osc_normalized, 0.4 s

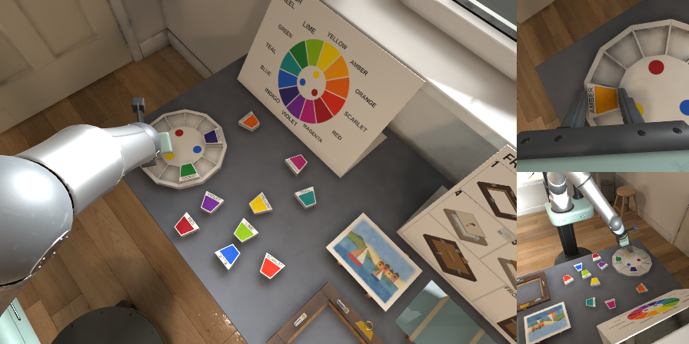R 524 286 39, 11 46 -88, 91 -41 -10, 42. Camera 457 -178 771, 29 30 -91, 76 -65 3

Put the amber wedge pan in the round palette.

[0.000, 0.000, -0.031, -0.055, -0.109, 0.001, 0.41]
